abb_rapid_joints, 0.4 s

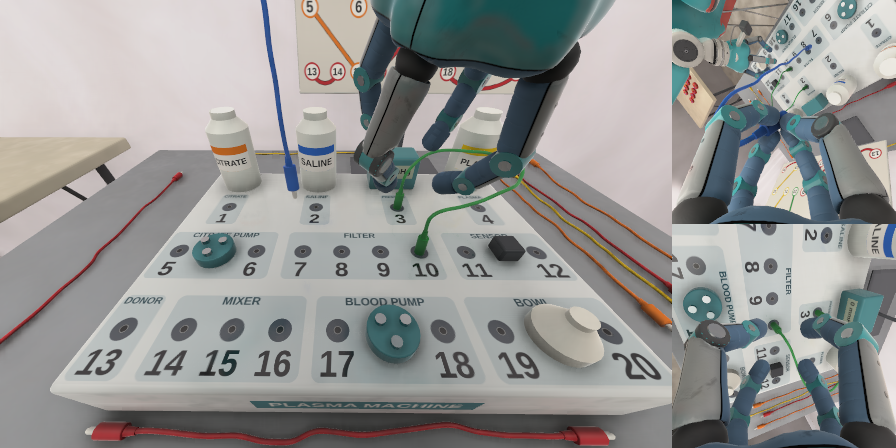R joints 122 31 -103 134 -101 63 -5, 317 -56 982, 38 0 -93, 65 -72 26, 42, tips 0 -28 123, 27 0 124, 0 27 123, -28 0 123. L joints 113 42 -82 48 -34 112 133, 478 138 1256, -40 -40 -82, -6 91 -41, 6, tips 0 5 122, 14 0 121, 0 -14 121, -5 0 123. Torso joints 451. Base. Head 0 41. Camera 161 0 1052, 75 0 -66, 0 -100 0
T_ROB_R: MoveAbsJ [122.2,31.2,-103.2,133.6,-101.0,62.9,-5.2], vmax, fine, tool0;
T_ROB_R: g_MoveTo 41.5;
T_ROB_R: Set_thumb [0.0,-27.7,123.1];
T_ROB_R: Set_index [27.4,0.0,123.6];
T_ROB_R: Set_middle [0.0,27.2,123.5];
T_ROB_R: Set_ring [-27.7,0.0,123.3];
T_ROB_L: MoveAbsJ [113.0,42.4,-81.7,47.8,-33.6,112.4,132.8], vmax, fine, tool0;
T_ROB_L: g_MoveTo 5.5;
T_ROB_L: Set_thumb [0.0,5.0,121.7];
T_ROB_L: Set_index [14.3,0.0,121.4];
T_ROB_L: Set_middle [0.0,-13.9,121.4];
T_ROB_L: Set_ring [-5.2,0.0,122.7];
Set_torso [451.1];
Set_base [0.0,0.0,0.0];
Set_head [0.1,41.0];

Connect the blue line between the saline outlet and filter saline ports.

T_ROB_R: MoveAbsJ [124.4,19.3,-99.9,118.9,-96.7,64.9,-7.8], vmax, fine, tool0;
T_ROB_R: g_MoveTo 41.7;
T_ROB_R: Set_thumb [0.0,-27.9,123.1];
T_ROB_R: Set_index [27.6,0.0,123.5];
T_ROB_R: Set_middle [0.0,27.5,123.4];
T_ROB_R: Set_ring [-28.0,0.0,123.2];
T_ROB_L: MoveAbsJ [113.0,36.9,-81.0,44.7,-30.9,110.4,136.9], vmax, fine, tool0;
T_ROB_L: g_MoveTo 0.0;
T_ROB_L: Set_thumb [0.0,-6.9,114.0];
T_ROB_L: Set_index [-2.7,1.0,111.5];
T_ROB_L: Set_middle [1.0,2.1,112.3];
T_ROB_L: Set_ring [15.4,0.0,108.2];
Set_torso [452.1];
Set_base [-0.2,0.0,0.0];
